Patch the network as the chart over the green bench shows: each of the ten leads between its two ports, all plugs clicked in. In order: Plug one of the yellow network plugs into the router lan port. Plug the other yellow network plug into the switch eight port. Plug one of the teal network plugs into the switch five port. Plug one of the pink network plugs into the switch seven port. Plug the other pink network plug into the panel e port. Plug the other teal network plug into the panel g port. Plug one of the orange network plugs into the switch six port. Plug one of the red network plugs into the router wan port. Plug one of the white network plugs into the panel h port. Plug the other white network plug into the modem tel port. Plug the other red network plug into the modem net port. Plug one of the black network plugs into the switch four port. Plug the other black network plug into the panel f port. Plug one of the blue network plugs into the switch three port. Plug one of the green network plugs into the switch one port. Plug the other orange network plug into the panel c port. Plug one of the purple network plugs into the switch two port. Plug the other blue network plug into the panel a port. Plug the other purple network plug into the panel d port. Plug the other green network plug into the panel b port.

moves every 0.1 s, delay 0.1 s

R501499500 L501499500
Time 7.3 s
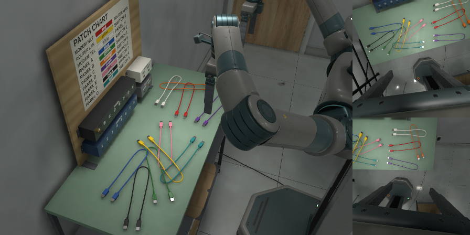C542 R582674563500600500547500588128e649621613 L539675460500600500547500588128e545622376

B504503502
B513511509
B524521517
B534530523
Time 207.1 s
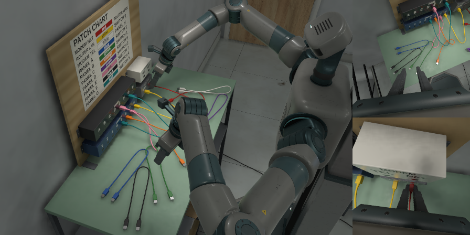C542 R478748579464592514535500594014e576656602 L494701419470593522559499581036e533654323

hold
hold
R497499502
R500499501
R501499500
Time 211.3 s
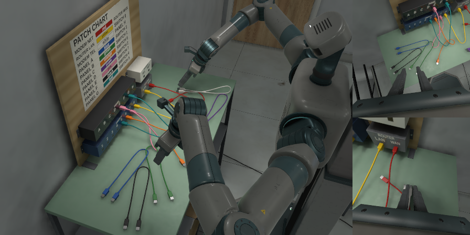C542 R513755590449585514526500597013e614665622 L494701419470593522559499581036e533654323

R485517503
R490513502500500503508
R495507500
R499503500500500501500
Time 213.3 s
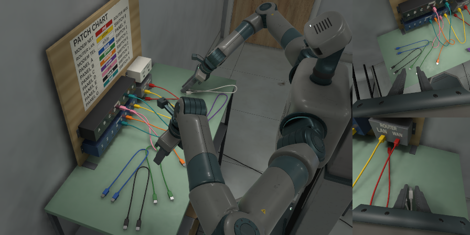C542 R518762588444582514524500597024e620673624 L494701419470593522559499581036e533653323

hold
R502499500500500500476
hold
hold
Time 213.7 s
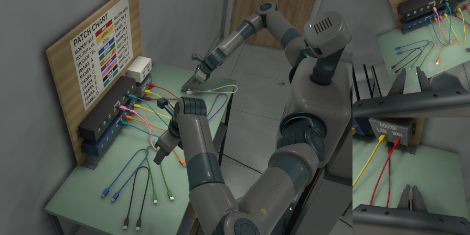C542 R519762588444582514524500597012e621673624 L494701419470593522559499581036e533653323

hold
hold
hold
R500499499500500500510
R500499499500500500508
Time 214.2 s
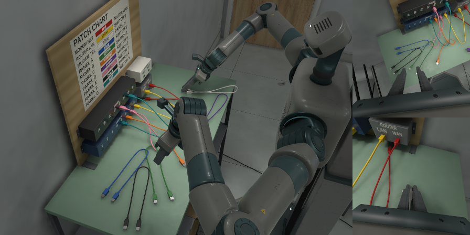C542 R519762588444582514524500597022e621673624 L494701419470593522559499581036e533653323

hold
hold
R501499500
hold
R502499500
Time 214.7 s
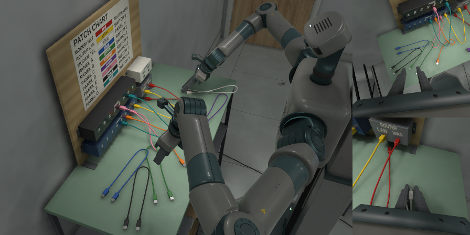C542 R518762588444582514524500597020e620673624 L494701419470593522559499581036e533653323

R505499499
R507499498
R510499498
R511499498
R512500497
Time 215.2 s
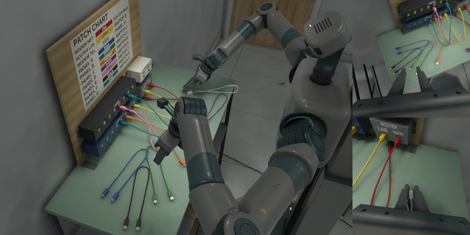C542 R520761588444582514524500597020e623674624 L494701419470593522559499581036e533653323

R512500497
R511500498
R509499498
hold
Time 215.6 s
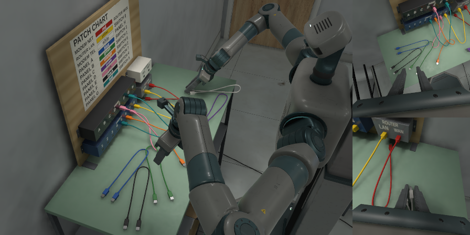C542 R524762587444582514524500597020e625674624 L494701419470593522559499581036e533653323

hold
hold
hold
hold
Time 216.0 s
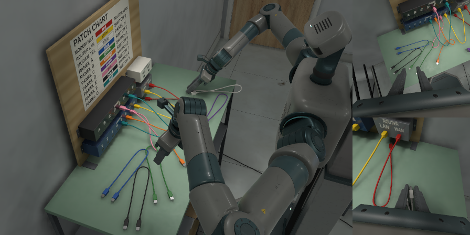C542 R525762587444582514524500597020e626674624 L494701419470593522559499581036e533653323

R500499500500500500480
hold
hold
hold
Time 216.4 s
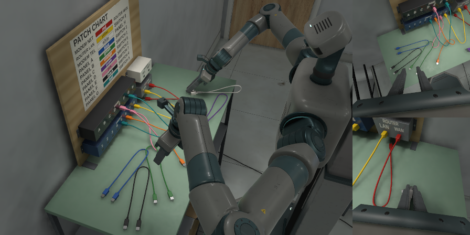C542 R525762587445582514524500597012e625674624 L494701419470593522559499581036e533653323

hold
hold
R501499500500500501513
hold
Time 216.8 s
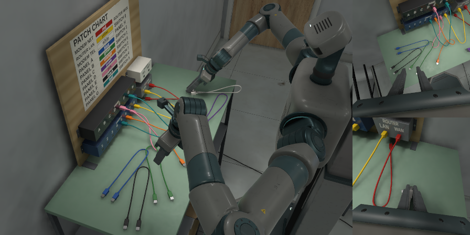C542 R524761587444582514524500597025e625674624 L494701419470593522559499581036e533653323

hold
hold
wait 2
R503497499
R505494499
